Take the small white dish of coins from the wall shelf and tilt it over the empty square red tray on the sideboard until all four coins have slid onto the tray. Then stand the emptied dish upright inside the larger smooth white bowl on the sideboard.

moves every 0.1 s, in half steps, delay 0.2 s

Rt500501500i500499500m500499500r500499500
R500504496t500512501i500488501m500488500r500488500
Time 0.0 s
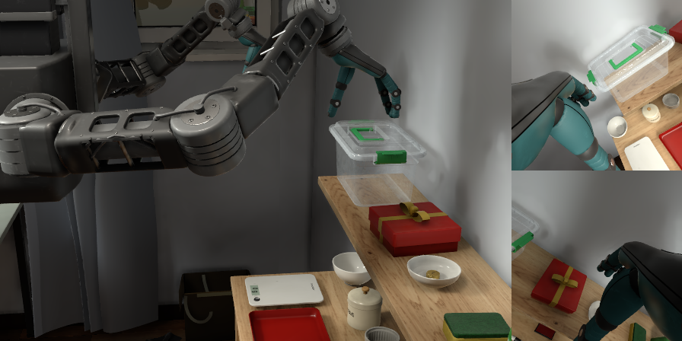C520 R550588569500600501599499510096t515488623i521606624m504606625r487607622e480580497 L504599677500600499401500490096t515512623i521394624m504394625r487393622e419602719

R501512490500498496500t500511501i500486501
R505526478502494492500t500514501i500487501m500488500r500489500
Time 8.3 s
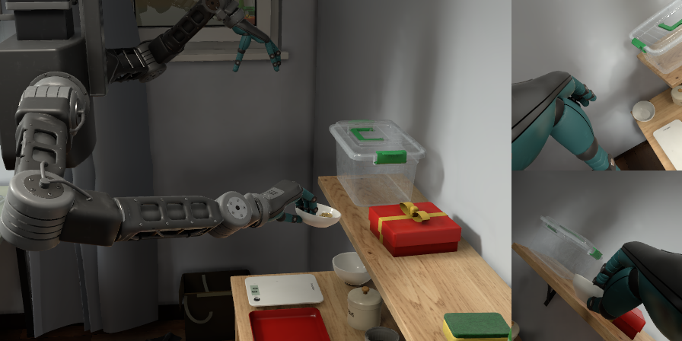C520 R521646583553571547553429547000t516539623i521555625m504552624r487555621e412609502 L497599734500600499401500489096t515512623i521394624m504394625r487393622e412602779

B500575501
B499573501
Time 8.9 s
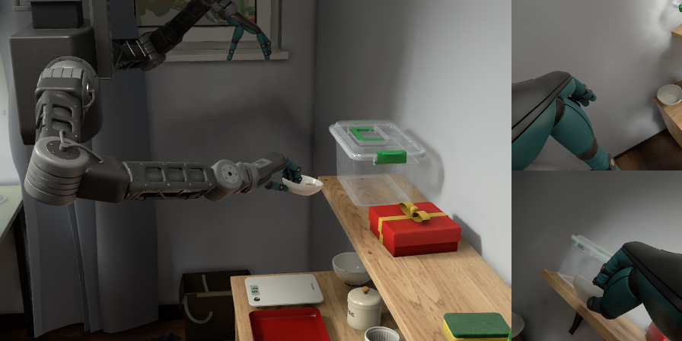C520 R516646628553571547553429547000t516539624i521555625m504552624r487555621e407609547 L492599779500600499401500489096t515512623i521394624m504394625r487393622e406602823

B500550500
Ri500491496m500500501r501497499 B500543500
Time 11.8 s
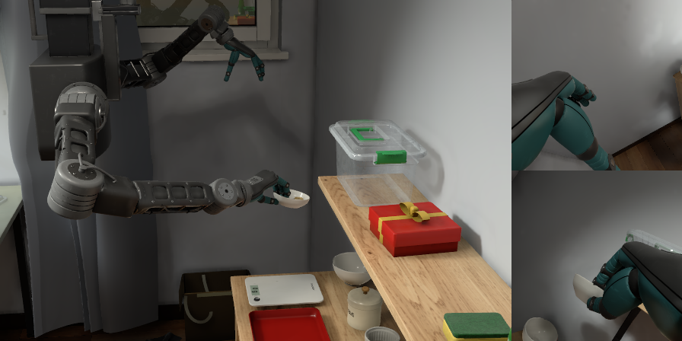C520 R513674662553571547553429547000t515539624i521554624m504552624r488555621e404636577 L488626813500600499401500488096t515512623i521394624m504394625r487393622e402628853

R502546500e500548500 L500548500e500548500
R502544500e500546500 L500546500e502546500
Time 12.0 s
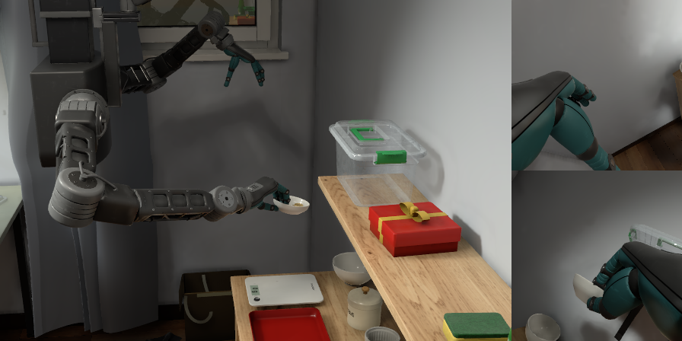C520 R512679662553571547553429547000t515539624i521554624m504552624r488555621e404641577 L488631813500600499401500488096t515512623i521394624m504394625r487393622e402633853

R500544500t497510496i500491496m500499499r500496498e500546500 L500546500e502548500
R500548500e498548500 L500546500e502548500
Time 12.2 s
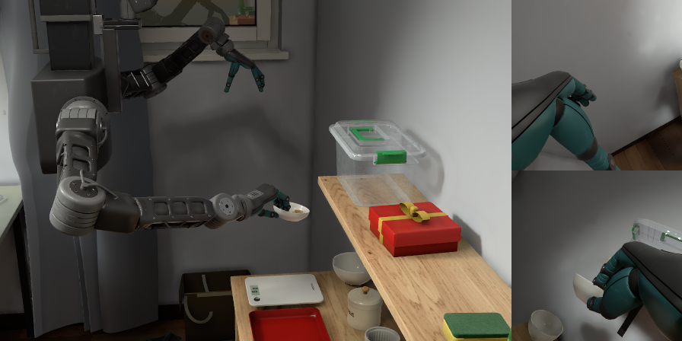C520 R513683662553571547553429547000t515539624i521554624m504552624r488555621e404645577 L488636813500600499401500488096t515512623i521394624m504394625r487393622e402638853

R500546500e498548500 L500546500e500546500
R500546500e498546500 L500546500e500544500
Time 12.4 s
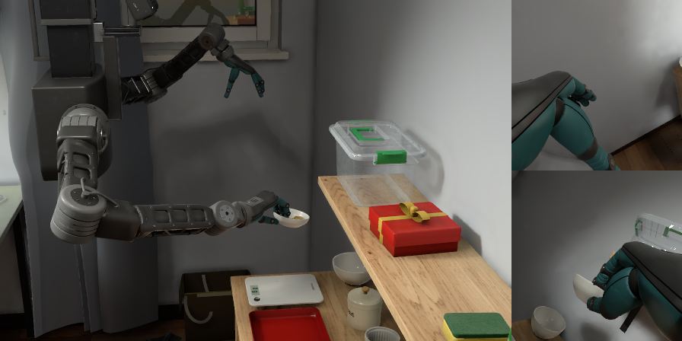C520 R513688662553571547553429547000t515539623i521554624m504552624r488555621e404650577 L488640813500600499401500488096t515512623i521394624m504394625r487393622e402643853

R500544500e500544500 L500546500e500544500
R500542500e500544500 L500544498e502544500
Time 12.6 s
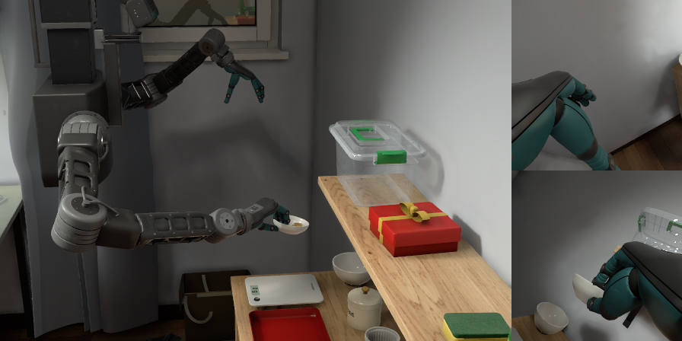C520 R513693662553571547553429547000t515539623i521554624m504552624r488555621e404655577 L488645813500600499401500488096t515512623i521394624m504394625r487393622e402647853

R500544500e500546500 L500544500e502546500
R500546500e500548500 L502546500e500548500
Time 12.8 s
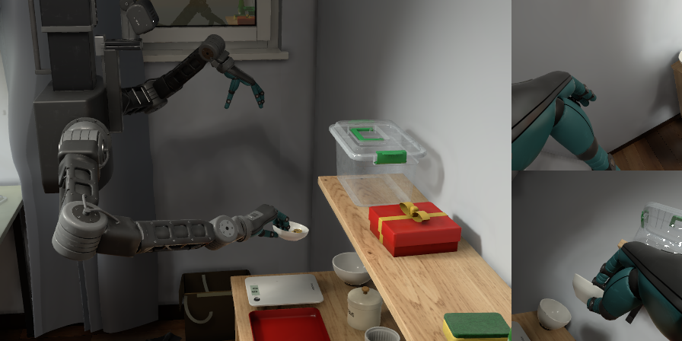C520 R513698662553571547553429547000t515539623i521554624m504552624r488555621e404659577 L488650813500600499401500488096t515512623i521394624m504394625r487393622e402652853

R500546500e500548500 L502546500e502546500
R502548500e500550500 L500548500e500548500
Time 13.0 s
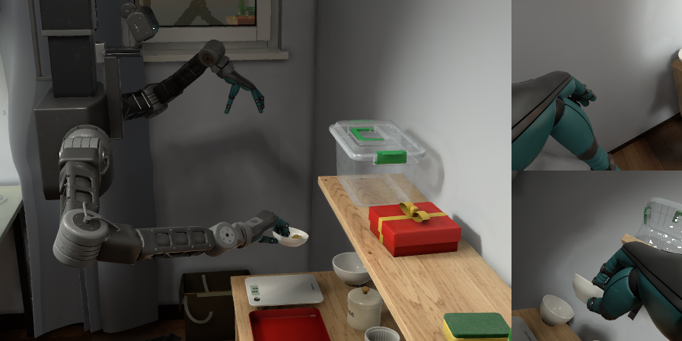C520 R513703662553571547553429547000t515539623i521554624m504552624r488555621e404664577 L488655813500600499401500488096t515512623i521394624m504394625r487393622e402657853

R502548500e500550500 L500550500e498550500
R500546500e500548500 L500550500e498548500
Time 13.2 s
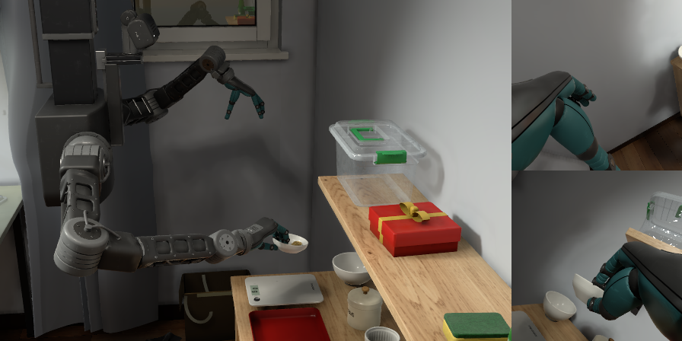C520 R513707662553571547553429547000t515539623i521554624m504552624r488555621e404669577 L488659813500600499401500488096t515512623i521394624m504394625r487393622e402662853

R500544500e498546500 L500546500e500546500
R500542500e498542500 L500540500e502544500
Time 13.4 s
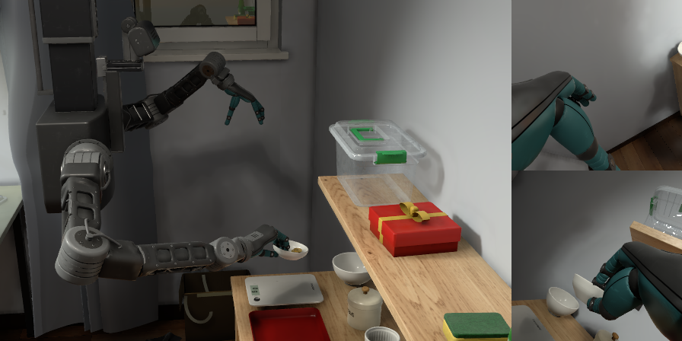C520 R513712662553571547553429547000t515539623i521554624m504552624r488555621e404674577 L488665813500600499401500488096t515512623i521394624m504394625r487393622e402667853

R500540500e500542500 L500540500e500540500
R500542500e500544500 L500542500e500542500
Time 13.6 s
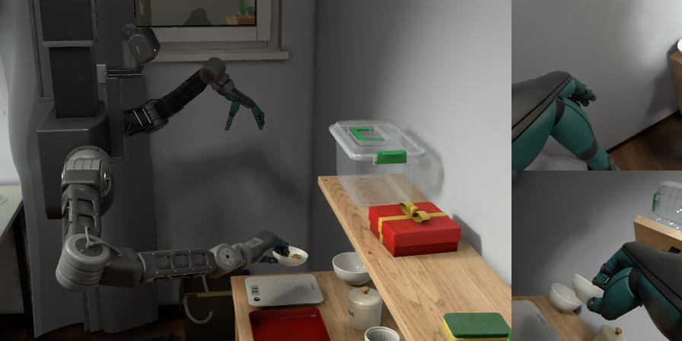C520 R513718662553571547553429547000t515539623i521554624m504552624r488555621e404679577 L488670813500600499401500488096t515512623i521394624m504394625r487393622e402671853

R500546500e500546500 L500546500e500546500
R500544498e500544500 L500544500e502546500
